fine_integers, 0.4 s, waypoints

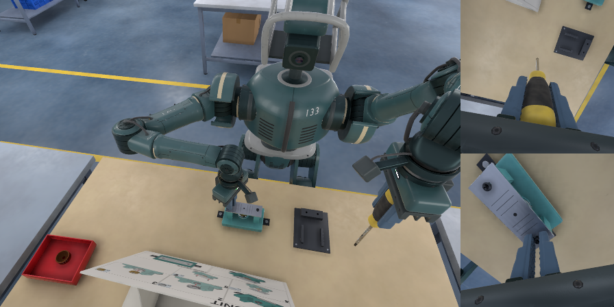R 329 -142 80, 0 0 -100, 90 -44 0, 8. L 479 159 379, -1 0 -100, -100 -5 1, 29. Base. Camera 758 -59 790, -66 -13 -74, -18 98 -1
32925,-14150,8004,26650,16565,36,782,47943,15890,37949,22722,-21605,-41,2876,0,0,0

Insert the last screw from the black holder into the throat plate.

32998,-14074,8004,29421,10917,22,494,47935,15881,37990,22722,-21608,-40,0,-2,0,-1
